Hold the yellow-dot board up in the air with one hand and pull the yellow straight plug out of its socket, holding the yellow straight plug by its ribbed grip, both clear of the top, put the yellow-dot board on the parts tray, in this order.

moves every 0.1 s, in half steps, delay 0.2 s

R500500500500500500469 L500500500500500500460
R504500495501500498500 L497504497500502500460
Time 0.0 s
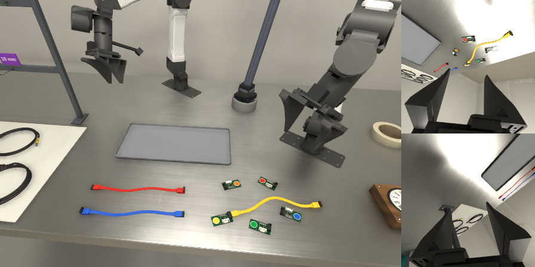C540 R427600434498587451569466436075 L558590348453586481554511417075

R513500488501502496500 L490510494497502501460
R529502471506506491500 L478522485497506503480
R547504452509510484500 L463534474493510506500
R566504434513514479500 L450548463491514507500
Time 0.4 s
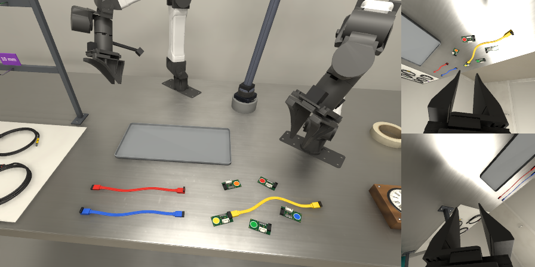C540 R429600431499588452567465435044 L557592347452586481553511416030

R577504421514516476500 L438556456490516509500
R582504415515516474500 L430562454489518511500
R584504415516518472500 L427564456487518510500
R585504413516518472500 L425566457487520510500
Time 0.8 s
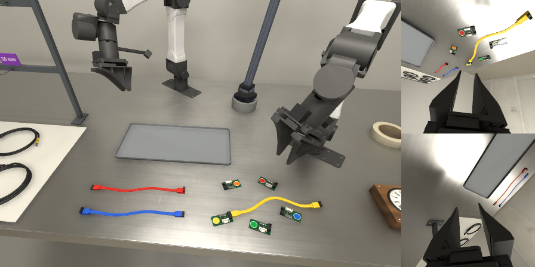C540 R442600418509590458556461427044 L546602340446582481544508411030

R585504412518518473500 L422568453487520510500
R581504416517516474500 L427564456490520509500
R576502425515514478500 L437558459490516509500
R561502440512512481500 L453548468493514508500
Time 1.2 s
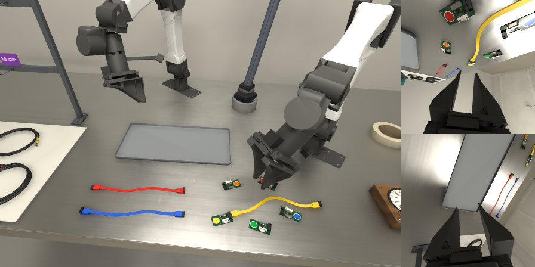C540 R458601401521591466540460418044 L533614331439577481533503406030

R543502457508510486500 L468532478494510504500
R524502477 L481518488497506503500
R513500490 L490508494
hold
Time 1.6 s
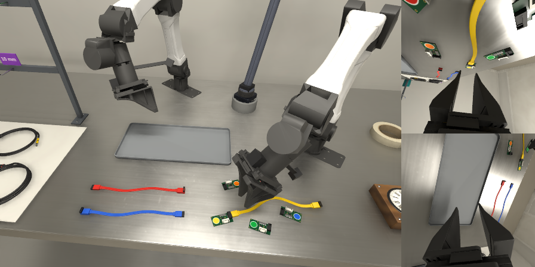C540 R467601393527591469532462413044 L526621326436575482527500404030

hold
L496500499
L491510494502502501500
L487520490506504500500
L481532488508504501500
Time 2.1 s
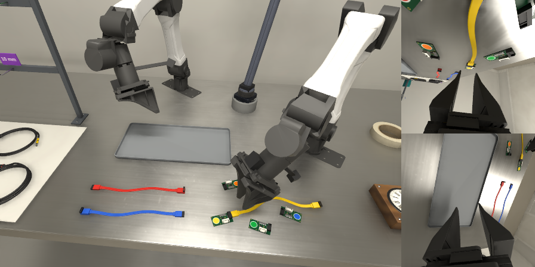C540 R467601393527591470532462413044 L526622326436575482527500404030

L479536487508504501500
L485534490506504500500
L491524494
hold
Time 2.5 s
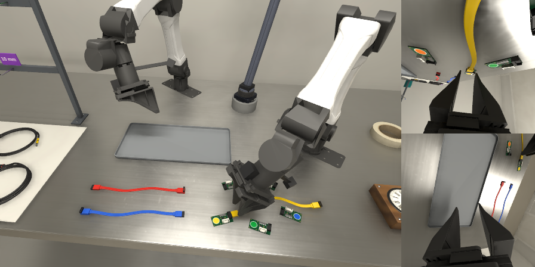C540 R467601393527591470532462413044 L523628324436576488526506404030

L497508497
hold
hold
R507500492501502496500 L498506495497500501470
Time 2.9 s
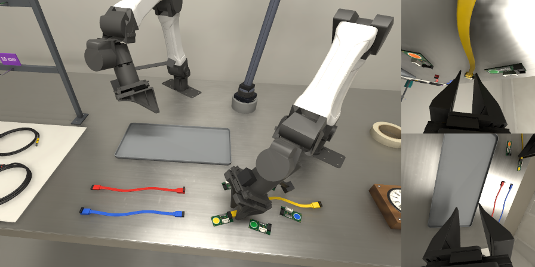C540 R467601393527591469532462413044 L523629324436576490525508403030

R515502484505504493500
R528504474508510490500
R543504463510514485500
R558504452514516482500
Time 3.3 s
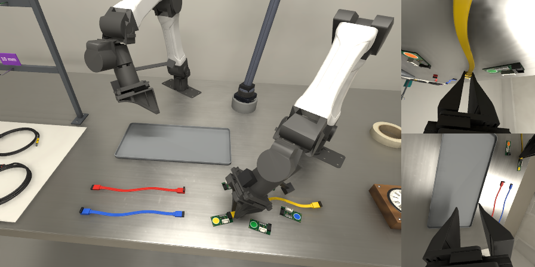C540 R469601391529591471530462412044 L522629323435575488525506403013

R566506443517518479500
R572508440520520478500 L501500503
R572508440520522478500 L500490504
R573508441520522478500 L500468504
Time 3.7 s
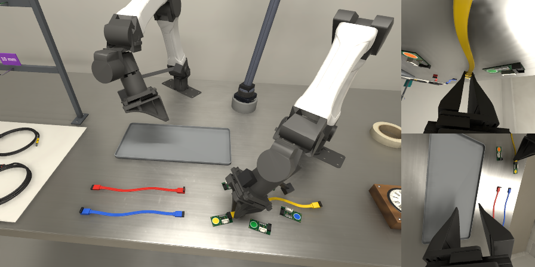C540 R479602382536590475516468407044 L522629323435575488525506403013

R573508441521522476500 L501446507503502499500
R574508439521522476500 L504436523503510499500
R575508438518520477500 L507438546502522501500
R572504439518520477500 L512452567502530501500
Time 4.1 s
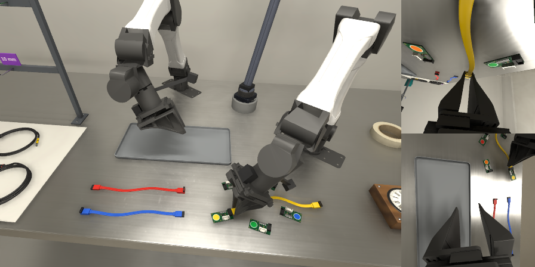C540 R492604371545587481499479402044 L523623324436576489524507403013

R570504440520520478500 L513466579501536503500
R564504444519520480500 L514476583501538503500
R556504453516516483500 L512482582502540501500
R541504467512512487500 L512484578502538501500
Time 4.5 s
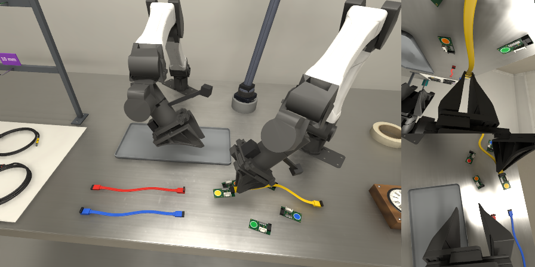C540 R505605359555582484485491402044 L525615336434575502505508400013

R525502480508508490500 L511486574504536501500
R515502491 L509490558503528503500
L506494539502518501500
L503496520500510500500
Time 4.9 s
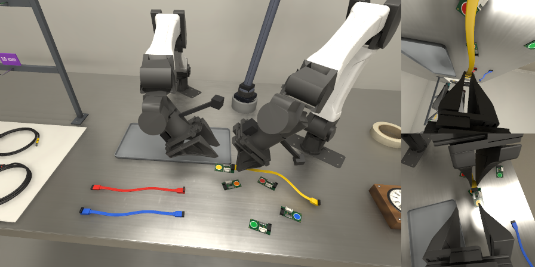C540 R512605354559579486477499403044 L526612350436575518482509402013

R501500498
hold
hold
R506504500505504498500
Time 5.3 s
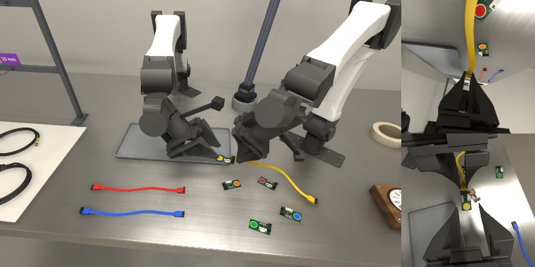C540 R512605353559579486477499403044 L527611353438575522477509403013

R512510503508508497500
R516522504510512497500
R518524503512512498500
R514522502507510499500
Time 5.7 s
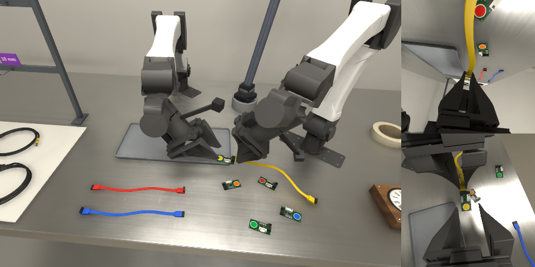C540 R514607354560579486474503403044 L527611353438575522477509403013

R509516499
R505516498502504501500
R503512497
hold
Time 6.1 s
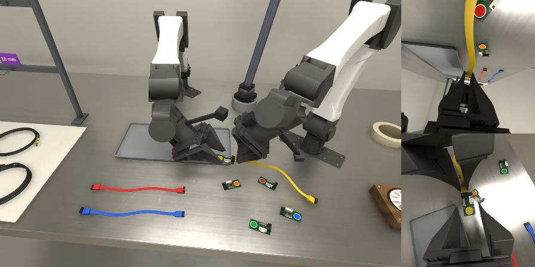C540 R516611354560579487470507405044 L527611353438575522477509403013

hold
R500504500499500502500
hold
hold
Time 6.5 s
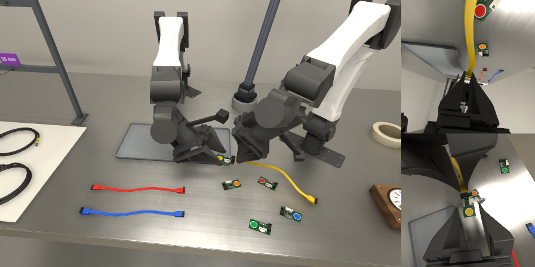C540 R517612354559579487469507405044 L527611353438575522477509403013

R499500497499500502460
R499500497499500502460
R499500497500500500460
R500502500500500500476
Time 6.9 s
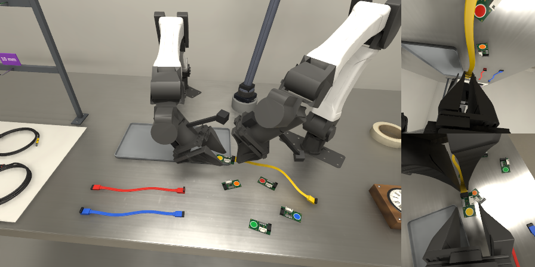C540 R517612354559580487469507405030 L527611353438575522477509403013

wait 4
R498502499 L499498502
R491506501502502505500 L510502502501500496500
R481508503503502508500 L521504502501498492500
R474512507506504511500 L532508502500496485500
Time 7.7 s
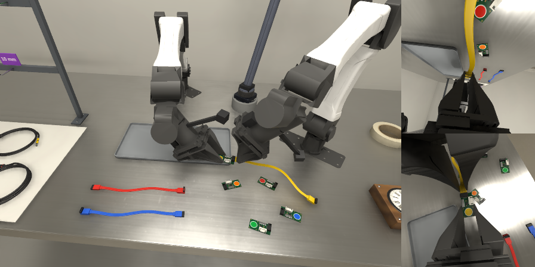C540 R516612354559580486469507405024 L527612353438575522477509403013

R461516510507504516500 L543512500500494478500
R454522512508506518500 L553516502502494475500
R446526515511506522500 L564518502501492470500
R445530519512506524500 L571522505501492466500
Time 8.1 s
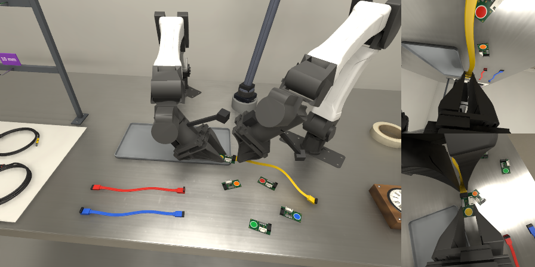C540 R515612354559580486469507405024 L528611353438576521477509403013

R456522517510504519500 L559516509503494471500
R474512511506502513500 L541510506500496478500
R479506509504502510500 L530506501500498485500
R486502507 L520502499
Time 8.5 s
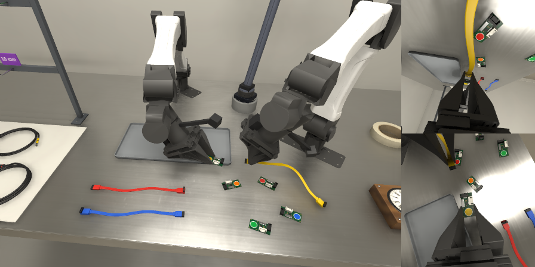C540 R507616356550586489464508407024 L537614354450584520483513402013

hold
hold
hold
hold
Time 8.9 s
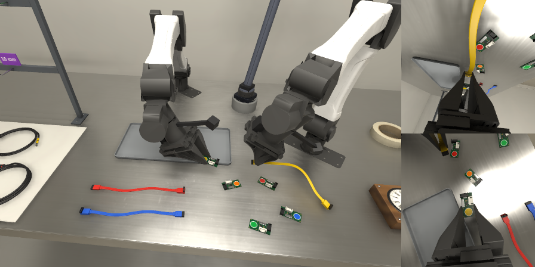C540 R505616357547588490463509407024 L540614354453586520484514402013

hold
R498498506 L496504488497496501500
R497500512 L490508477497490503500
R497500523498498499500 L480512464496484505500
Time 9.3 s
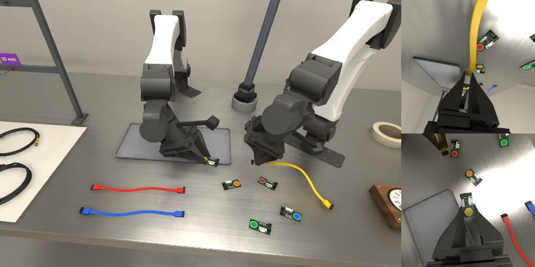C540 R505616357547588490463509407024 L540614354453586520484514402013

R496500531497496497500 L474516453495480507500
R496498542495494496500 L468518446494478509500
R497496550494494493500 L467518443494476510500
R498496558494494493500 L466518445494476510500
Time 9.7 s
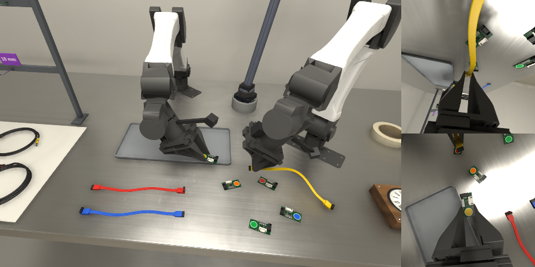C540 R505617361548587490465509407024 L536616347448585513494511401013

R501496563494494493500 L466518445494476509500
R499496566495492491500 L466518445496476509500
R498498568495492491500 L467518443496476511500
R499508566495492491500 L467518443494476510500
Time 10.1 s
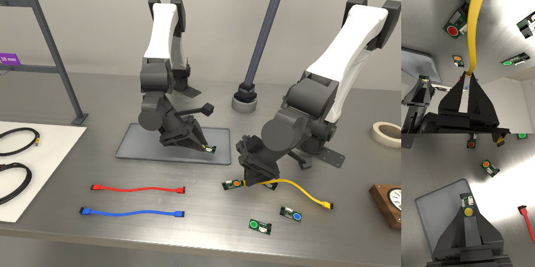C540 R504617372551585489468507406024 L530620337442582502508508401013

R501520561494494493500 L469520444494476510500
R503534540496494494500 L472528452494480509500
R503542519 L477534461495484507500
R502538505 L488534476499488504500
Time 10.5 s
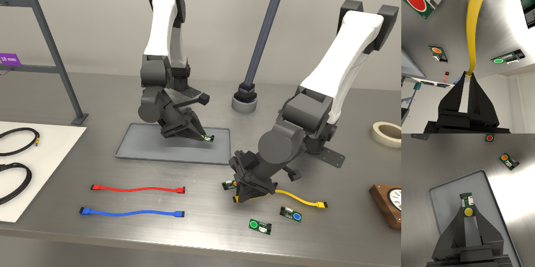C540 R504620384555583490472507404024 L524623327437577491522506403013

R499532504499500502500 L497530490
R497524503 L504522500501496498500
R494518504500500504500 L507516503502498494500
R495512502 L506512500
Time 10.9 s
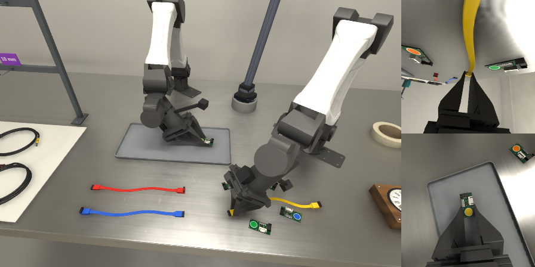C540 R504626386555583490473506404024 L522629324436576486527506404013

hold
R498504499501500503500
hold
hold
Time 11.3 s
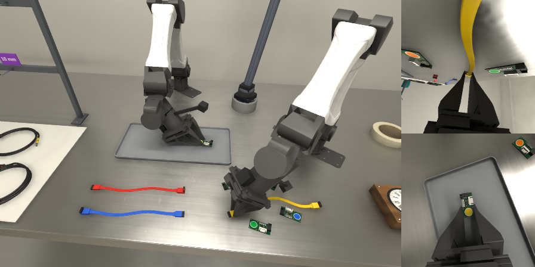C540 R504628386555583490473506404024 L522629324437576487527506404013

R496508500
R496512500
hold
hold
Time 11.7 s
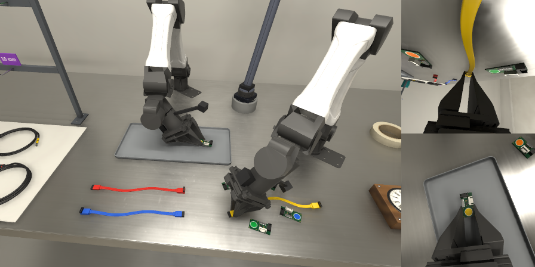C540 R504628386555583490473507404024 L522629324437576487527506404013

R496506500499500502511 L504506500501498498512
R498504499 L503504499
R499504502 L503504499501500498500
R497502501 L504502501
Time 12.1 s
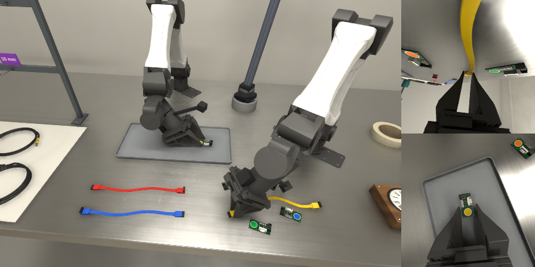C540 R504628386556582490473506404035 L522629324436576486528506404025

R497494501 L502492501
R497480503 L506478502
R487454501 L514454503
R475434503 L526434506
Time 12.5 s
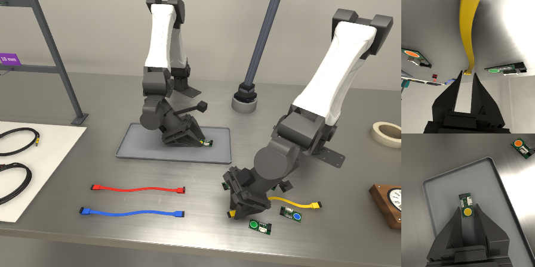C540 R504626386555583490473506404035 L522628324437576487528506404025

R465426505 L534424507
R458428509 L539424509
R464442509 L534440507
R475460509 L525458508
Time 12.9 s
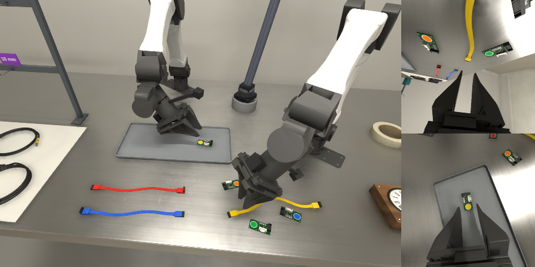C540 R498614387555583490473506404035 L528615324437577486528506404025

R485480505 L515478506
hold
hold
hold
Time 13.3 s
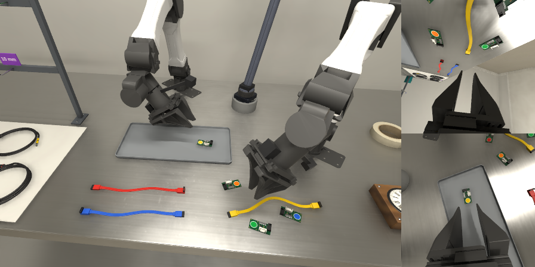C540 R495608388555583490473507404035 L531610325437577486528506404025

hold
hold
hold
hold
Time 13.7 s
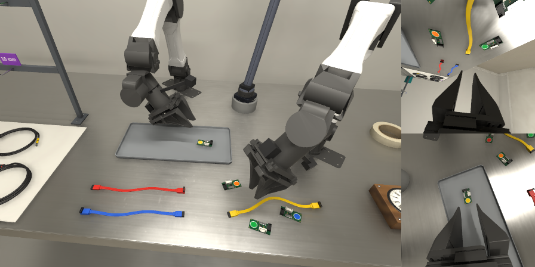C540 R495608388555583490473507404035 L531610325437577486528506404025

hold
hold
hold
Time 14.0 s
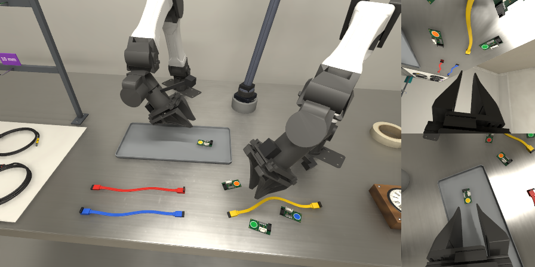C540 R495608388555583490473507404035 L531610325437577486528506404025

hold
hold
hold
hold
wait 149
done
